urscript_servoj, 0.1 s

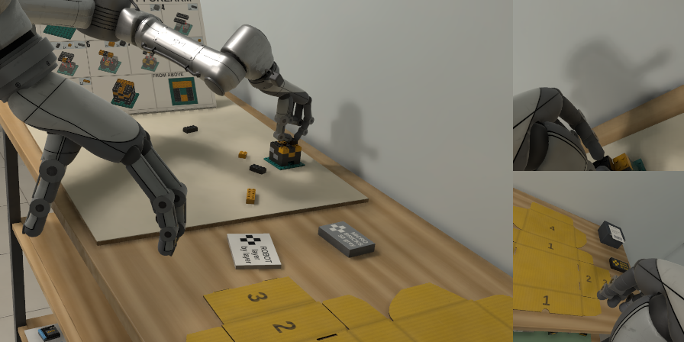R joints 61 110 -49 117 -86 60 -148, 493 -400 280, 0 0 -100, 100 0 0, 104, tips 9 -10 133, 25 112 135, 7 113 135, -11 113 131. L joints 48 68 -57 99 38 -73 89, 713 463 60, 8 -2 -100, -77 -64 -5, 1, tips 18 -38 123, 20 -63 124, 7 -48 68, -11 -46 60. Torso joints 670. Base. Camera 619 -997 598, 2 92 -39, 100 2 8
servoj([1.0723, 1.9205, -0.8509, 2.0508, -1.5046, 1.0549, -2.5803]) # right
rq_move(0) # right
set_thumb([0.009, -0.010, 0.133]) # right
set_index([0.025, 0.112, 0.135]) # right
set_middle([0.007, 0.113, 0.135]) # right
set_ring([-0.011, 0.113, 0.131]) # right
servoj([0.8376, 1.1948, -0.9890, 1.7204, 0.6717, -1.2685, 1.5495]) # left
rq_move(252) # left
set_thumb([0.018, -0.038, 0.123]) # left
set_index([0.020, -0.063, 0.124]) # left
set_middle([0.007, -0.048, 0.068]) # left
set_ring([-0.011, -0.046, 0.060]) # left
set_torso([0.670])
set_base([0.000, 0.000, 0.0000])

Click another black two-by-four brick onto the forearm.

servoj([0.8294, 1.1892, -0.9911, 1.7159, 0.6618, -1.2615, 1.5525]) # left
rq_move(254) # left
set_thumb([0.019, -0.047, 0.120]) # left
set_index([0.021, -0.055, 0.120]) # left
set_ring([-0.011, -0.046, 0.061]) # left
set_base([0.000, 0.000, -0.0003])
